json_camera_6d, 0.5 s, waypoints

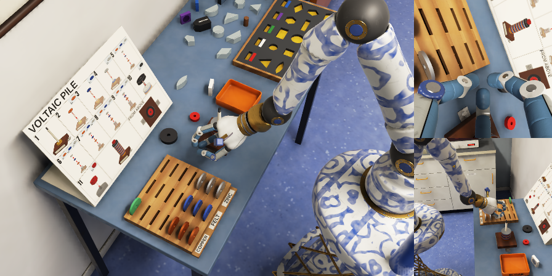R -19 23 1288, -76 36 55, -19 -92 35, 11, tips 0 -14 146, 13 7 147, -11 6 146. Base. Camera 1171, 0 -57 -82
{"arm": {"position": [-0.019, 0.023, 1.288], "rotation": [-0.627, -0.157, -0.763, -0.190, -0.919, 0.346], "gripper": 0.011, "thumb": [0.000, -0.014, 0.146], "index": [0.013, 0.007, 0.147], "middle": [-0.011, 0.006, 0.146]}, "base": [0.000, 0.000, 0.000]}

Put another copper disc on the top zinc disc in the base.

{"arm": {"position": [-0.068, 0.142, 1.209], "rotation": [-0.959, -0.039, -0.280, -0.118, -0.845, 0.522], "gripper": 0.015, "thumb": [0.000, -0.015, 0.146], "index": [0.013, 0.008, 0.147], "middle": [-0.013, 0.008, 0.146]}, "base": [0.000, 0.000, 0.000]}
